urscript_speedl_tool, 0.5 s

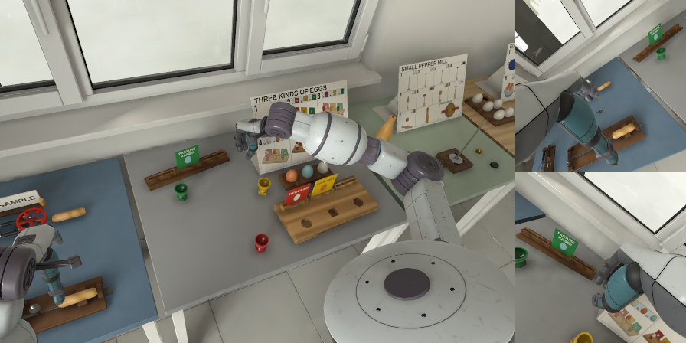R 48 860 851, -3 100 0, -55 -1 83, 21, tips 22 37 154, 29 78 155, 6 79 155. L -371 761 347, 0 100 0, 41 0 -91, 119, tips 21 14 152, 30 -130 154, 6 -130 154. Base. Camera 1022, 8 75 66, 99 -10 0

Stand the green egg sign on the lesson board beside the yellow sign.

speedl(in_tool([0.168, 0.164, 0.023, 0.01, -0.02, 0.01]), a=5) # right
rq_move(210) # right
set_thumb([0.000, 0.000, 0.000]) # right
set_index([0.000, 0.000, 0.000]) # right
set_middle([0.000, 0.000, 0.000]) # right
speedl(in_tool([0.000, 0.000, 0.000, 0.00, 0.00, 0.00]), a=5) # left
rq_move(0) # left
set_thumb([0.000, 0.000, 0.000]) # left
set_index([0.000, 0.000, 0.000]) # left
set_middle([0.000, 0.000, 0.000]) # left
set_base([0.000, 0.000, 0.000])
